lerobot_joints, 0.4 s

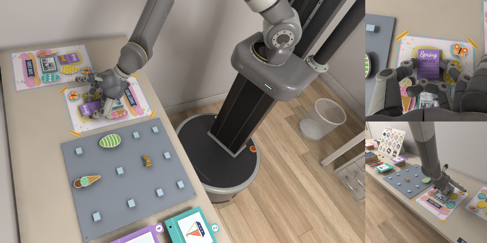R joints 54 50 26 111 28 -15 42, 633 -320 846, 56 -19 -81, -30 -96 2, 52, tips 0 -32 176, 30 126 155, 0 43 178, -30 -25 119. Torso joints 789. Camera 916 242 1631, -52 -31 -80, -69 70 18
{"j1.pos": 54.1, "j2.pos": 49.6, "j3.pos": 25.6, "j4.pos": 111.0, "j5.pos": 28.2, "j6.pos": -15.1, "j7.pos": 42.4, "grip.pos": 34, "thumb_x.pos": 0.0, "thumb_y.pos": -32.4, "thumb_z.pos": 175.6, "index_x.pos": 30.3, "index_y.pos": 126.5, "index_z.pos": 155.3, "middle_x.pos": 0.0, "middle_y.pos": 42.5, "middle_z.pos": 178.2, "ring_x.pos": -30.3, "ring_y.pos": -25.2, "ring_z.pos": 118.8, "t1.pos": 788.8}

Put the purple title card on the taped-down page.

{"j1.pos": 54.0, "j2.pos": 49.5, "j3.pos": 25.6, "j4.pos": 111.0, "j5.pos": 28.2, "j6.pos": -15.1, "j7.pos": 42.4, "grip.pos": 40, "thumb_x.pos": 0.0, "thumb_y.pos": -33.4, "thumb_z.pos": 176.1, "index_x.pos": 30.3, "index_y.pos": 126.4, "index_z.pos": 154.8, "middle_x.pos": 0.0, "middle_y.pos": 51.4, "middle_z.pos": 178.3, "ring_x.pos": -30.3, "ring_y.pos": -25.1, "ring_z.pos": 118.7, "t1.pos": 788.8}
